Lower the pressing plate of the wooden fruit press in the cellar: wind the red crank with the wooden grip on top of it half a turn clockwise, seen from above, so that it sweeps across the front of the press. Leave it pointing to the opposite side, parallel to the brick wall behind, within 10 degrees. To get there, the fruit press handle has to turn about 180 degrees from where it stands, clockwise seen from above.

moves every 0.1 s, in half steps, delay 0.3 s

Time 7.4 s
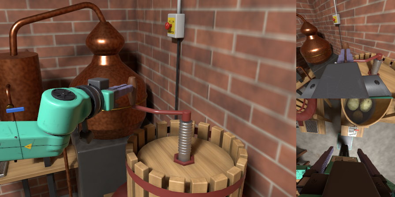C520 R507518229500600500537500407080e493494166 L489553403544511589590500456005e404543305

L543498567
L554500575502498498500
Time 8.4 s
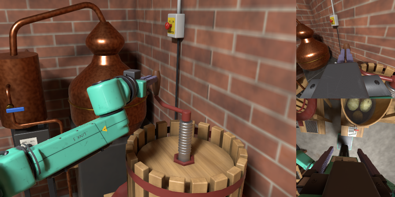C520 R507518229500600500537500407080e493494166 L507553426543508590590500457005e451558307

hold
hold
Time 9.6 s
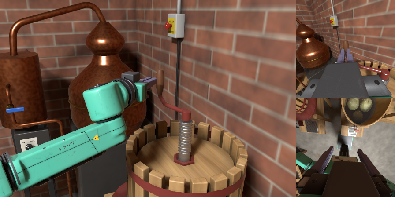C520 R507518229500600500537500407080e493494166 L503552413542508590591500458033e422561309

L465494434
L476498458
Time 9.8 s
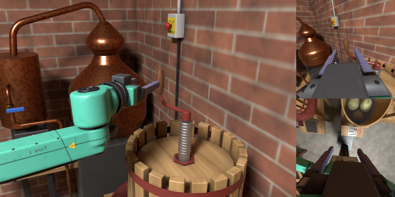C520 R507518229500600500537500407080e493494166 L499551404542507590591500458072e411547308

L489500482
L494500497
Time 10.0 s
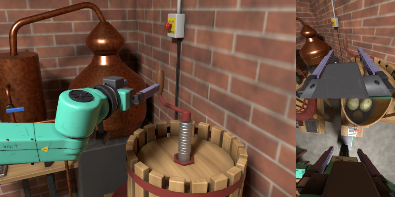C520 R507518229500600500537500407080e493494166 L497550398543507590590500457080e408541306

hold
hold
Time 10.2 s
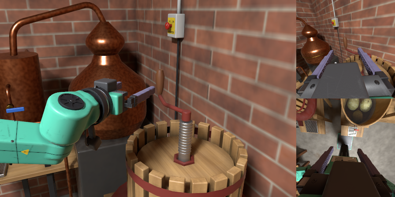C520 R508518229500600500537500407080e493494166 L494550392543508590590500457080e404535304

hold
hold
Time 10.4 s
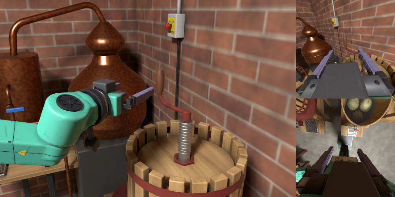C520 R507519229500600500537500407080e493494166 L494550393543508590590500457080e404535303

L499494494
hold
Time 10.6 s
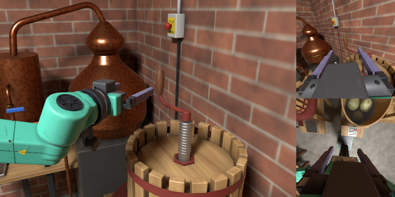C520 R507519230500600500537500407080e493494166 L494550393543508590590500457080e404534303

hold
hold
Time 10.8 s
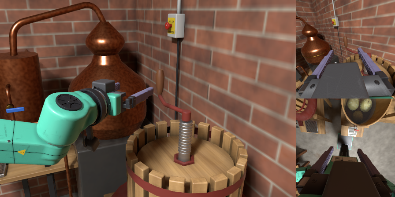C520 R507518229500600500537500407080e493494166 L494550392543508590590500457080e404534303

hold
hold
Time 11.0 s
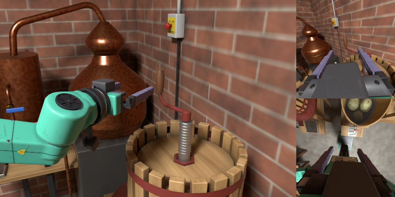C520 R507518229500600500537500407080e493494166 L494550392543508590590500457080e404534303

hold
hold
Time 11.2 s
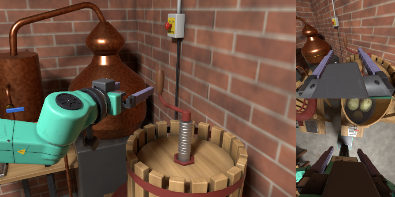C520 R507518229500600500537500407080e493494166 L494550392543508590590500457080e404534303

hold
hold
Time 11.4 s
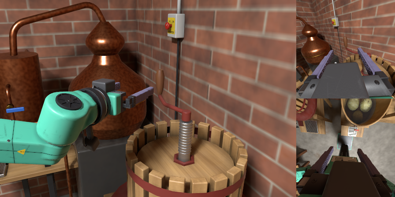C520 R507518229500600500537500407080e493494166 L494550392543508590590500457080e404534303

hold
hold
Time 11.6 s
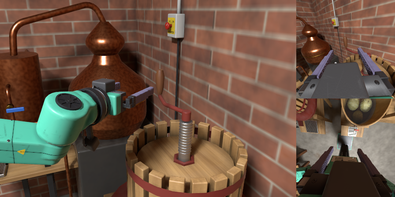C520 R507518229500600500537500407080e493494166 L494550392543508590590500457080e404534303

hold
hold
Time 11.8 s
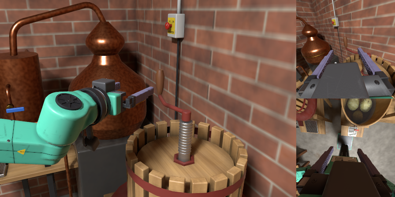C520 R507518229500600500537500407080e493494166 L494550392543508590590500457080e404534303

hold
hold
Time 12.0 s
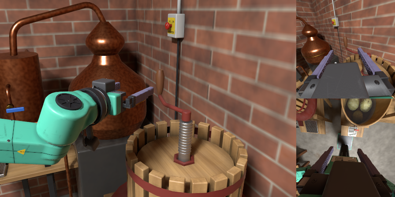C520 R507518229500600500537500407080e493494166 L494550392543508590590500457080e404534303

hold
hold
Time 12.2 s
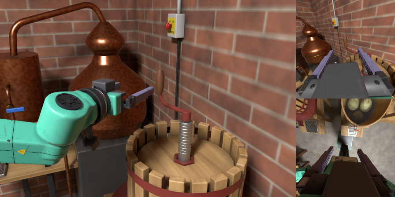C520 R507518229500600500537500407080e493494166 L494550392543508590590500457080e404534303

done
